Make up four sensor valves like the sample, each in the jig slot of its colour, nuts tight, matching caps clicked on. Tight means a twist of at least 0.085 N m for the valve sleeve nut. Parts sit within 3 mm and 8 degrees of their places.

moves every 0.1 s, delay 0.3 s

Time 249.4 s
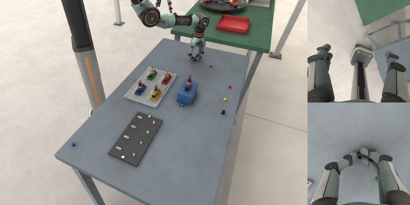C544 R565667523500600500593500536005t500488646i512511647m488511647e493588495 L519628632500600500562500421126t500575645i512426647m488426647e447591606

R496485497500496500500t500510496i500495497m500494497
R488483493500488500500t500508497m500495498
R480484488500479500500
R471486481500468500500m500495498
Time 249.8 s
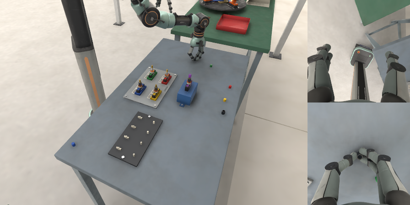C544 R565666523500600500593500538004t500488646i512509647m488510647e493588495 L520628632500600500562500421126t500575645i512426647m488426647e447591606

R464487476500459500500t500507497i500494498m500494498
R461489475500455500500t500508496i500494497m500493497
R460489475500452501500
R462489475499453501500i500493497
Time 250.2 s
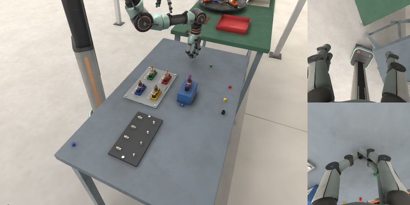C544 R557659518500600500577500564002t500490645i512509647m488510646e483593490 L519628632500600500562500421126t500575645i512426647m488426647e447591606

R462489475499452500500t500508497
R463489476500453500500
R463489476500453501500
R464489476499454501500
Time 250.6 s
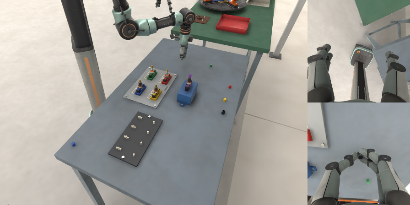C544 R539653506500600500509500600002t500490645i512509647m488510646e462598477 L519628632500600500562500421126t500575645i512426647m488426647e447591606

R464489477499452500500
R465490478500453500500
R466490478500453501500
R468491479500453501500
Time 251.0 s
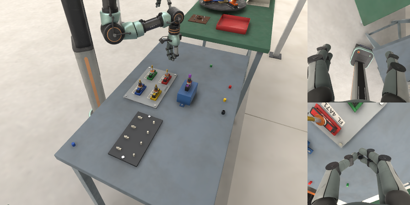C544 R525649496500600500449500586002t500490645i512509647m488510646e451597468 L519628632500600500562500421126t500575645i512426647m488426647e447591606

R469491479500453501500
R472491482500457500500
R475492484500461500500
R481495489500471500500
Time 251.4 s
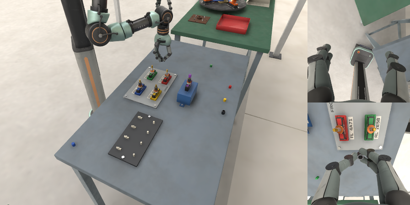C544 R509645486500600500403500523002t500490645i512509647m488510646e437589447 L519628632500600500562500421126t500575645i512426647m488426647e447591606

R488497493500482500500
R494498497500492500500
hold
hold
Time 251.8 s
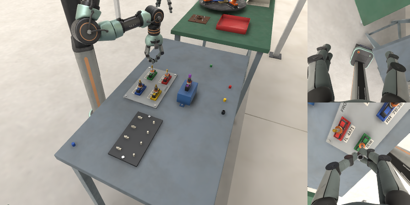C544 R500642480500600500404500473002t500490645i512509647m488510646e433581435 L519628632500600500562500421126t500575645i512426647m488426647e447591606

hold
hold
R499504499
R499509498500499500500
